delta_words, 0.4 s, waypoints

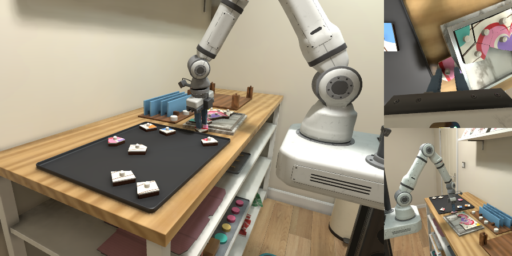R 48 280 918, 10 97 24, 60 -25 76, 26. Base. Camera 1200, 1 31 95, 100 -4 0

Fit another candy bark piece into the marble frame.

R down 6 tipaway 0 B500500500
